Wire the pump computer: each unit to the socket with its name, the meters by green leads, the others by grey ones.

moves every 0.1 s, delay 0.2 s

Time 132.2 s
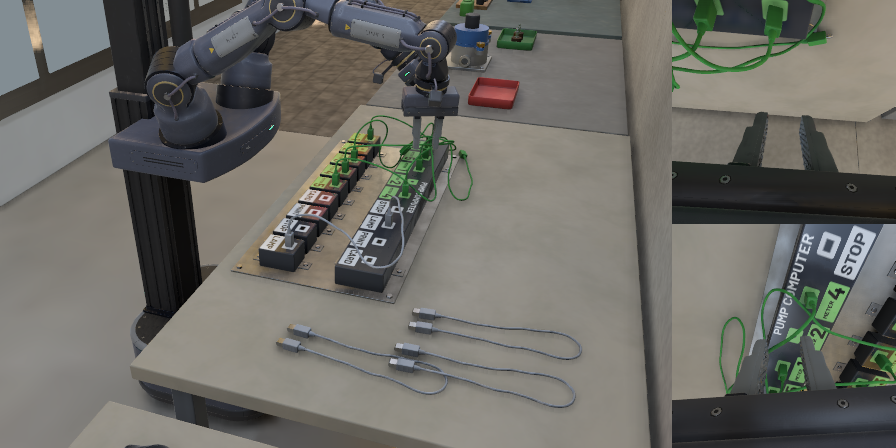C530 R543653589498599510400499495030e472584613 L563652653568569476534500594030e479558707

B506536499
B508548499
B509556499
B510561499
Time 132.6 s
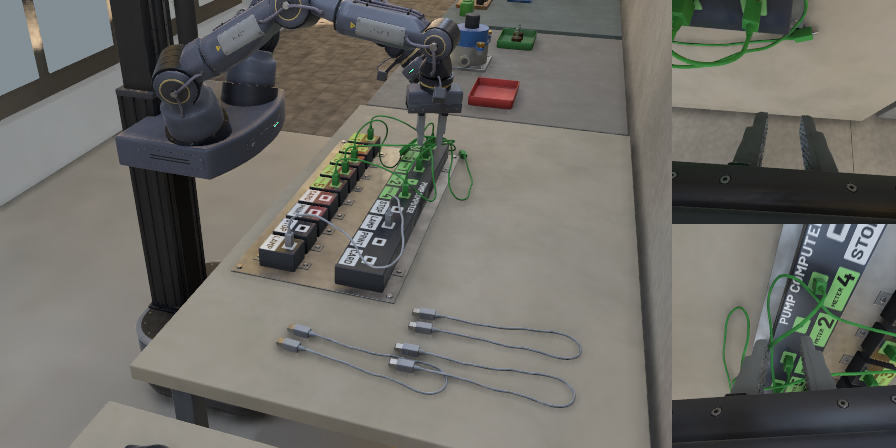C530 R547653596499599511400499495030e476584620 L566652660568569476534500594030e484558714

B511566499
B512566499
B511564499
B510560499
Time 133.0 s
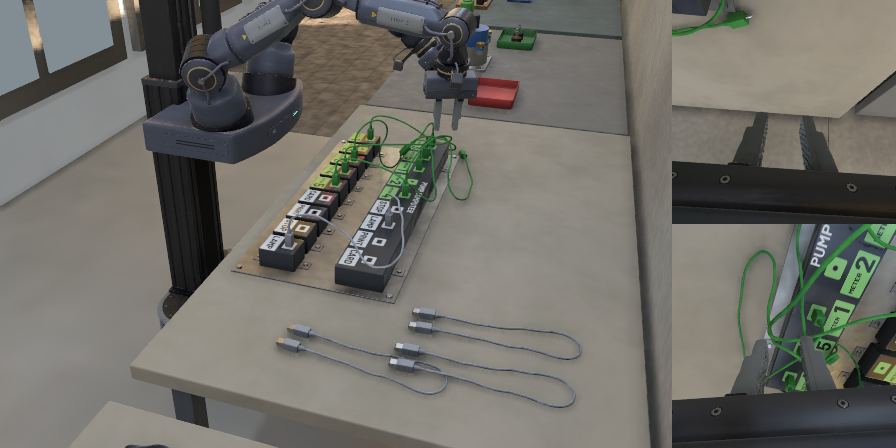C530 R559653618499599510400499496030e488584642 L579652682568569475534500594030e496558736

B509554499
B508545499
B506534500
B504521500
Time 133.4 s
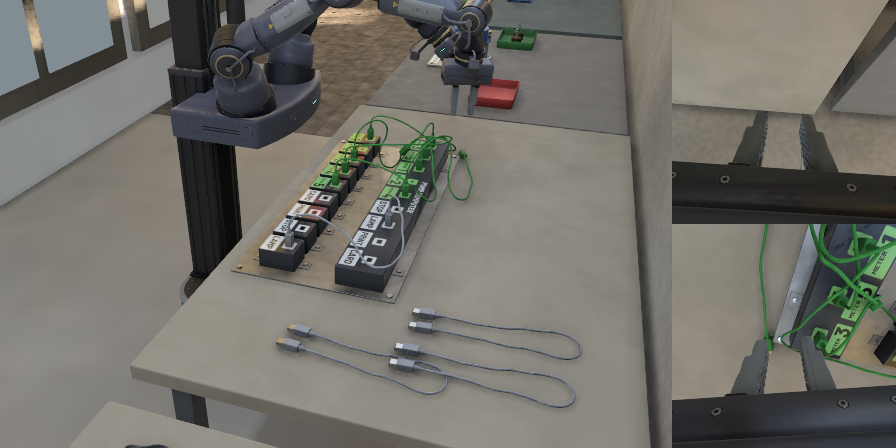C530 R571653640498599510400499496030e500584664 L591652704568569475534501594030e509558758

B502508500
hold
hold
hold
